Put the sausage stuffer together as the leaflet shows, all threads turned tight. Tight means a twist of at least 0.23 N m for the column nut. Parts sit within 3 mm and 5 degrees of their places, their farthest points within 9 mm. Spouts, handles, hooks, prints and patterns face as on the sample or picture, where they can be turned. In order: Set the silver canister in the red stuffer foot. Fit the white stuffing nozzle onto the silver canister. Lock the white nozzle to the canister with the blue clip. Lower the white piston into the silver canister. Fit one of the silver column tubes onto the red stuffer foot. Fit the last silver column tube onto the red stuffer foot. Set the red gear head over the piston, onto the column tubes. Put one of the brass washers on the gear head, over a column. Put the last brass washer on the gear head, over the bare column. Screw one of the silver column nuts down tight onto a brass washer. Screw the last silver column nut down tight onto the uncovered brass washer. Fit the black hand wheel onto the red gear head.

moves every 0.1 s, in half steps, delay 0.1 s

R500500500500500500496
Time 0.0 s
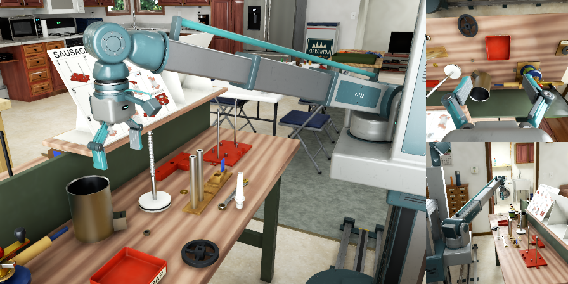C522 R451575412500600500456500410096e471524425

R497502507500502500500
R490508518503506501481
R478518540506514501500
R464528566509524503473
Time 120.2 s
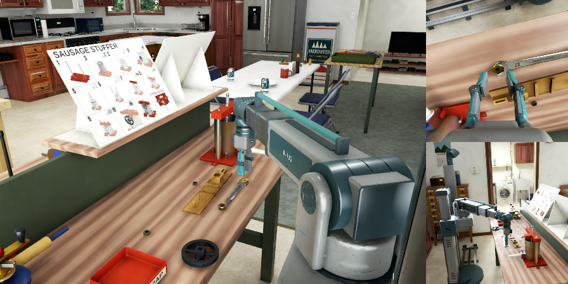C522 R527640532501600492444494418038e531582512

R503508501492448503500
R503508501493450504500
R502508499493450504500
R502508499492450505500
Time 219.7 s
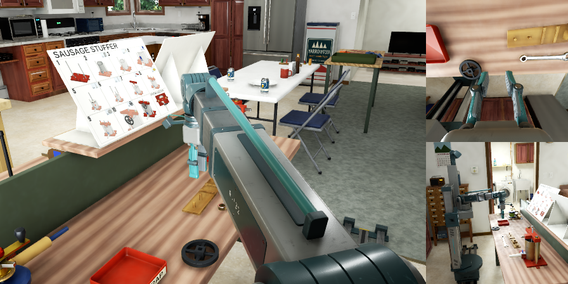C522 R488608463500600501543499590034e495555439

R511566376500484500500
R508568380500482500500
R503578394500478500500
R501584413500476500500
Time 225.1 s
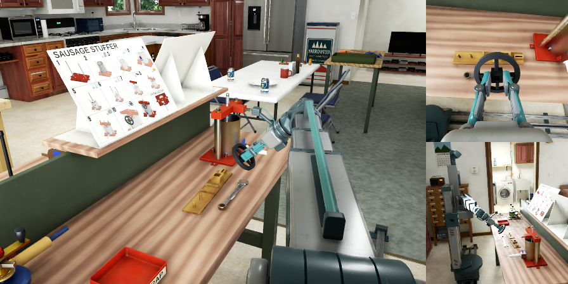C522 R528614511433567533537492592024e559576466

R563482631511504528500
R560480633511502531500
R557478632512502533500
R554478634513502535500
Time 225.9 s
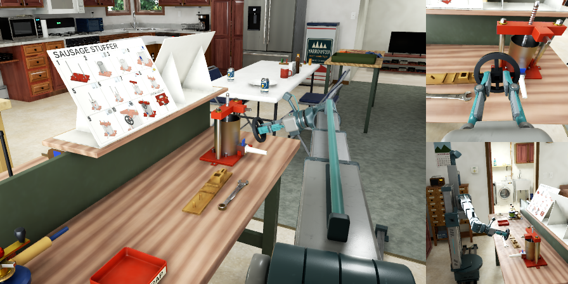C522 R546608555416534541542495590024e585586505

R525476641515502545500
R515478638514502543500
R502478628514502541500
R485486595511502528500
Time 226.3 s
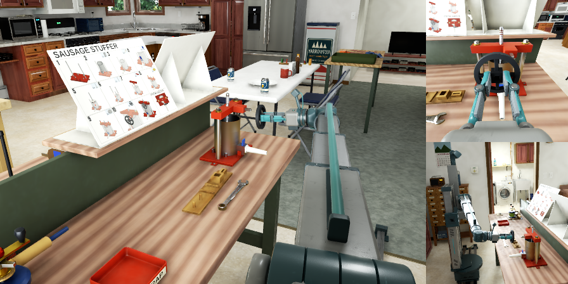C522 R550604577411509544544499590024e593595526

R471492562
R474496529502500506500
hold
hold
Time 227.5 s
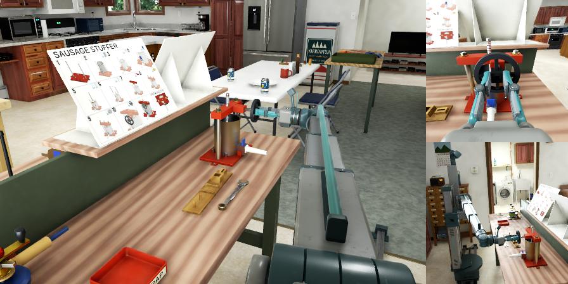C522 R546603588410499544544500590024e590600539

R490500507
R489500505
R487500506
R487500506
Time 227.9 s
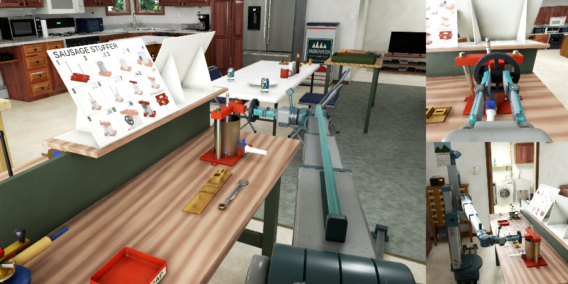C522 R544603589410499544544500590024e589601540

R487500506
R484500508
R484500508
R500500500
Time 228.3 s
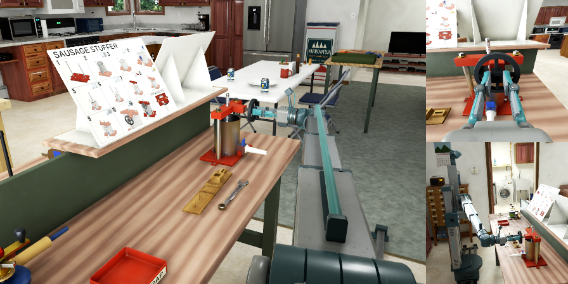C522 R543603589410499544544500590024e588601540

hold
hold
hold
hold
hold
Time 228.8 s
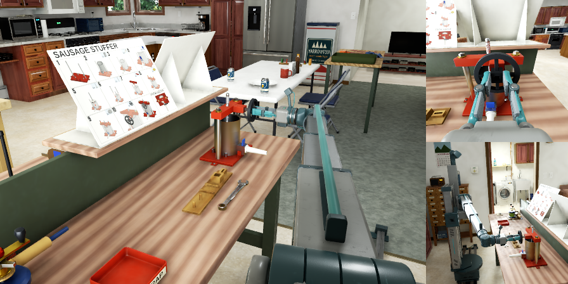C522 R543603589410499544544500590024e588601540

R489500505
R479500509
R473500513
R464500518
R459500522
R456500521
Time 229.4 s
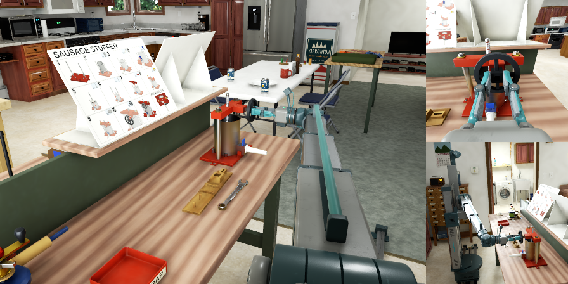C522 R542603590410499544544500590024e587601541

R463500519
hold
hold
hold
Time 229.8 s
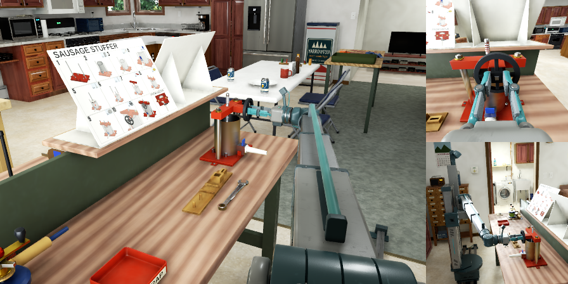C522 R539603592410499544544500590024e583601543

R478500510
R476500511
R474500512
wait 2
R487500506
R497500502500500500512
R498500501
hold
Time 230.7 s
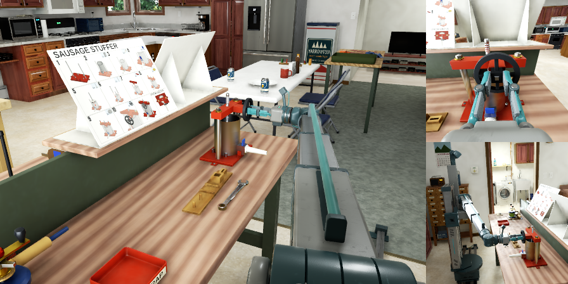C522 R539603592410499544544500590024e583600542

hold
hold
hold
hold
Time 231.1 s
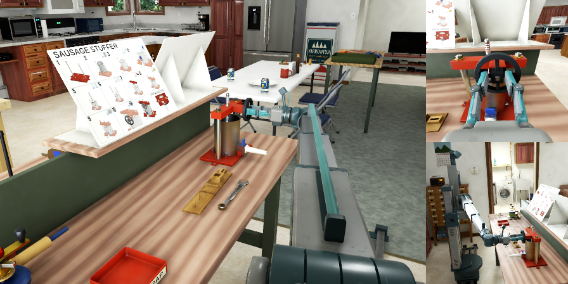C522 R538603592410499544544500590035e583600542

hold
R513500494
R532498487500500500522
R561486473
R580472462500500500534
R576464463
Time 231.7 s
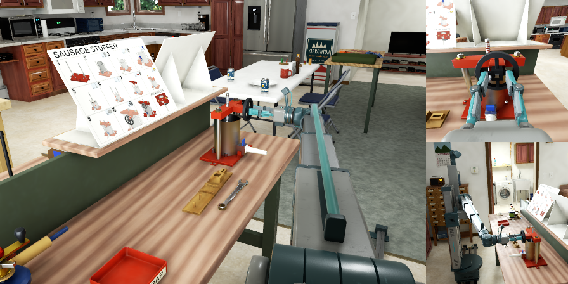C522 R542602590410499544544500590036e587600541

R559468469
R534480483
R516490492
hold
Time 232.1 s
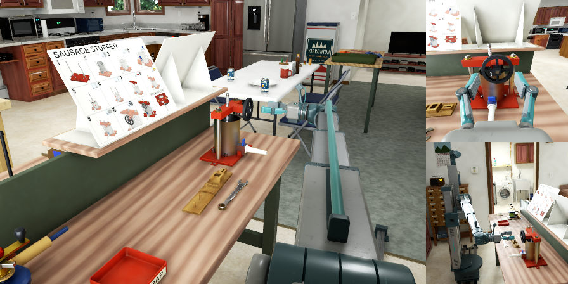C522 R553597585410499544544500590070e596595536

hold
hold
hold
hold
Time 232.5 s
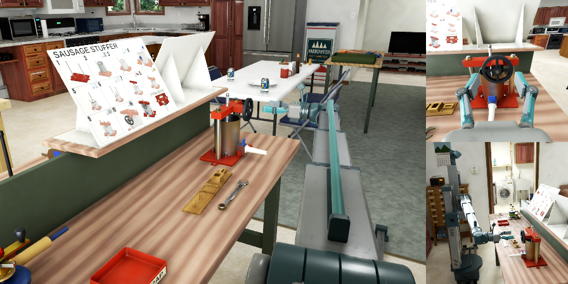C522 R553597584410499544544500590070e597595536

hold
hold
hold
hold
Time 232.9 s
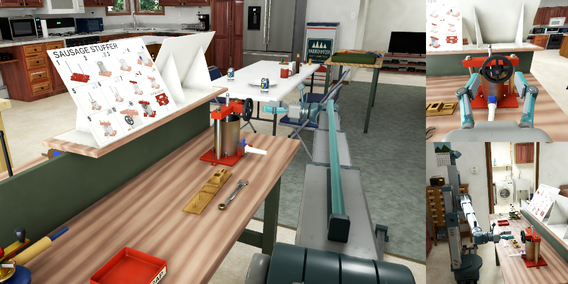C522 R553597584410499544544500590070e597595536

done
